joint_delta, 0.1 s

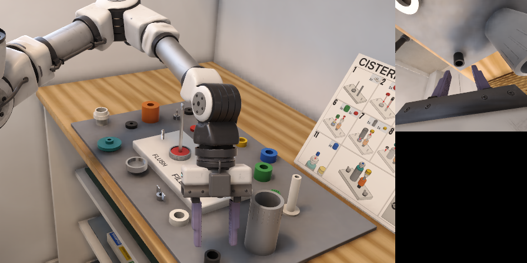R joints -29 103 94 124 71 57 25, 538 -305 75, -17 -38 -91, 91 -42 0, 48. Torso joints 597. Base. Camera 161 -782 595, 50 73 -47, 84 -53 7

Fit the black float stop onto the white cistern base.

R502497506500507495498500 B500500500
